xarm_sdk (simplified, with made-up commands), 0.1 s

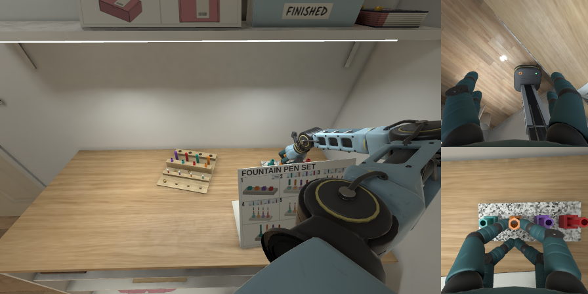R 279 -692 95, 30 -23 -93, -69 -72 -5, 10, tips 19 -14 131, 19 13 131, -19 5 130, -19 -5 130. L 509 213 386, 0 0 -100, 0 -100 0, 112, tips 19 66 131, 19 -66 131, -19 -66 131, -19 66 131. Base. Head -46 41. Camera 111 -62 684, 52 -54 -66, -72 -70 0
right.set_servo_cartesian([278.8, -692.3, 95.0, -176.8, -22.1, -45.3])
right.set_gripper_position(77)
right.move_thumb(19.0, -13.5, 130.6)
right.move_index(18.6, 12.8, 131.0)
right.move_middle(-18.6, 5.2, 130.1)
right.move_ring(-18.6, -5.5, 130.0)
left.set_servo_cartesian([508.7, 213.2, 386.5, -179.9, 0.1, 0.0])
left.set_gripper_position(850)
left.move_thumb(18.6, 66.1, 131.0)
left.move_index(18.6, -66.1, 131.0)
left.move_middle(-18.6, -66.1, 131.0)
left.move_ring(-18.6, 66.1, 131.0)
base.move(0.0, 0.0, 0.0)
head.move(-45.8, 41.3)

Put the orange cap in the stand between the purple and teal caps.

right.set_servo_cartesian([279.0, -692.5, 93.0, -176.7, -22.1, -45.3])
right.set_gripper_position(0)
right.move_thumb(19.0, -0.5, 125.6)
right.move_index(18.6, -8.2, 121.0)
right.move_middle(-18.6, -10.7, 121.0)
right.move_ring(-18.6, 10.3, 120.9)
left.set_servo_cartesian([509.1, 213.3, 386.2, -179.9, 0.1, 0.0])
head.move(-45.7, 41.3)
